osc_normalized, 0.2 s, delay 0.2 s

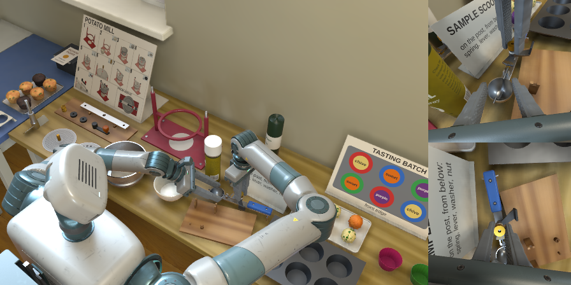R 620 -66 76, 0 0 -100, -99 12 0, 22. L 599 24 42, 49 -59 -64, -77 -64 0, 52. Base. Camera -191 -546 1317, 56 41 -72, 60 -80 1

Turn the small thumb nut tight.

[-0.001, 0.001, 0.005, 0.014, 0.004, 0.643, 0.43, 0.000, 0.000, 0.000, 0.000, 0.000, 0.000, 0.28, 0.000, 0.000, 0.000]
